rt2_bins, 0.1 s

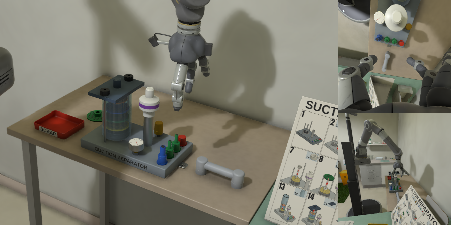R 418 -437 220, 3 -1 -100, 100 -7 3, 81, tips 0 -60 176, 30 124 157, 0 44 178, -30 125 157. Base. Camera -741 -644 782, 86 18 -47, 24 -97 6

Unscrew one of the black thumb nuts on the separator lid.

0 133 138 133 127 129 131 153 128 130 128 128 128 128 128 125 128 128 128 128 128 128 128
